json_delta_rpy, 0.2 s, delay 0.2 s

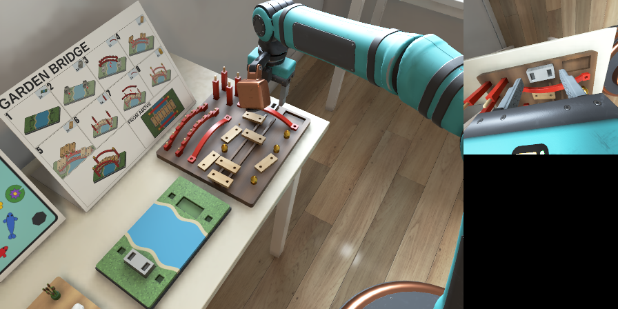R 616 -443 58, 1 1 -100, -98 19 0, 73. Camera 427 311 786, 22 -58 -79, -94 -35 -1

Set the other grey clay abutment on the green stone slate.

{}
